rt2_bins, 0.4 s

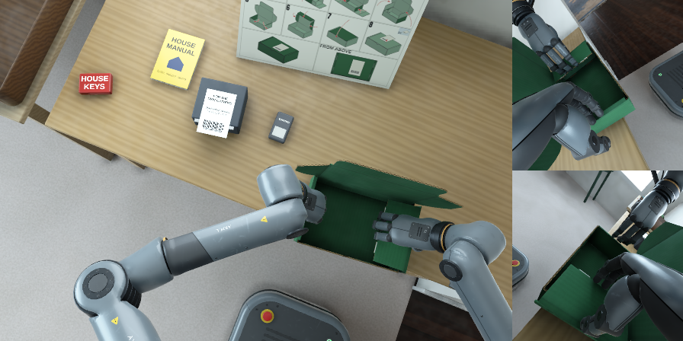R 508 -48 851, 2 -5 -100, -8 100 -5, 60, tips 16 8 123, 27 84 125, 6 85 124, -16 84 121. L 479 192 862, -3 23 -97, -13 96 23, 33, tips 17 -23 124, 26 -75 125, 6 -70 125, -15 -70 121. Base. Camera 379 253 1888, 15 6 -99, 37 -93 0

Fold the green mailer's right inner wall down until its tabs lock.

0 129 128 128 128 128 128 126 127 131 128 128 128 128 128 128 128 128 128 128 128 128 128 128 128 128 159 128 128 128 128 131 128 128 128 128 128 128 128 128 128 128
